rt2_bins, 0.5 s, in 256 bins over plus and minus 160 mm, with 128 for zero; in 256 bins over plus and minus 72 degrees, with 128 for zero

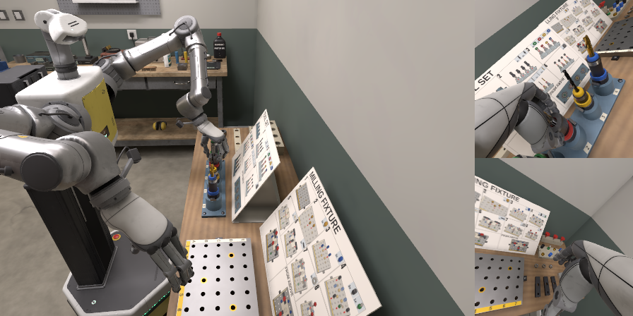R 413 -618 294, 0 0 -100, 81 -59 0, 104, tips 9 -10 133, 25 112 135, 7 113 135, -11 113 131. L 521 -5 125, 0 1 -100, -89 45 1, 34, tips 14 -24 134, 25 -74 135, 6 -74 135, -11 -69 132. Base. Camera 524 -953 735, 8 83 -55, 100 -10 0

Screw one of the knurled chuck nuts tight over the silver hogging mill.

0 128 128 128 128 128 128 0 128 128 128 128 128 128 128 128 128 128 128 128 128 129 128 128 128 87 209 128 128 128 128 128 128 128 128 128 128 128 128 128 128 128
